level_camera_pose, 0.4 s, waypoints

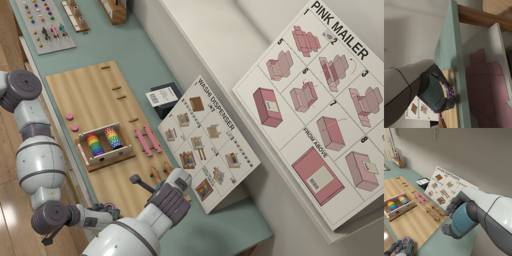R 87 1093 599, -24 95 20, 64 0 77, 26, tips 21 35 153, 30 81 155, 6 81 155. L -78 1361 660, 23 64 73, -95 0 30, 19, tips 22 -30 153, 23 -84 155, 9 -53 89. Base. Camera 1388, 12 79 61, 99 -16 0
R522773400476595520564500577026t500500500i500500500m500500500 L481840415523564573405500530019t500500500i500500500m500500500 B500500500

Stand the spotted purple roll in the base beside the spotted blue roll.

R522773400476595520563500577026 L481831418515574565403500523004t501486497i502514497m500500494
